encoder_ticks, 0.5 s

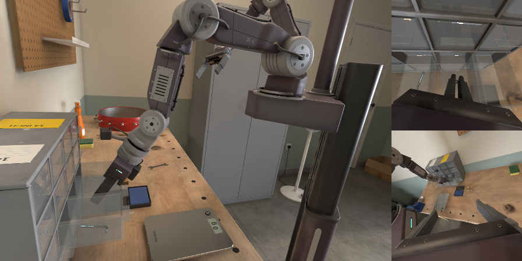R joints 10 19 119 57 63 69, 397 -49 433, 8 75 -66, 91 -33 -26, 110. L joints 47 73 96 156 22 8, 434 527 104, 47 28 -84, 50 -86 0, 9. Torso joints 923. Camera 6 883 467, 39 -87 -29, -90 -43 9
2167,2264,3397,2697,2768,2837,110,2580,2874,3139,3827,2303,2138,9,923

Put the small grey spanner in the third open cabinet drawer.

2167,2264,3397,2697,2768,2837,110,2579,2874,3142,3830,2304,2136,22,923
